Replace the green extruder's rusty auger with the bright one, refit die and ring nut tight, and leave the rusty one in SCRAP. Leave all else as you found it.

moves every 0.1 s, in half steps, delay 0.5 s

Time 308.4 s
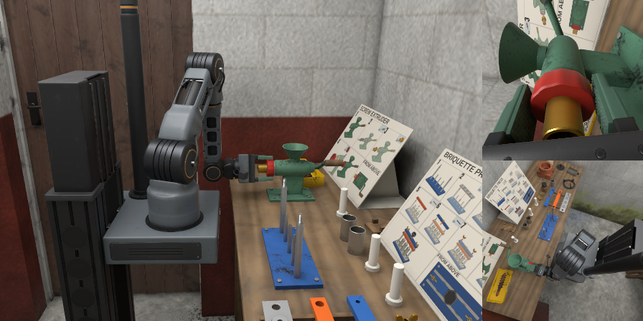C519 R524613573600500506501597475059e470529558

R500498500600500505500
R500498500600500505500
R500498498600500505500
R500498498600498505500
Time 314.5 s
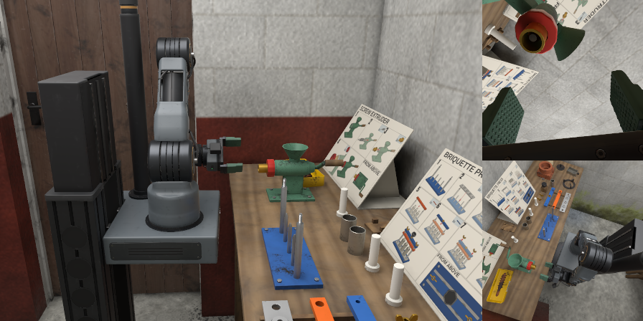C519 R498601572600500506495441580094e449518548

done
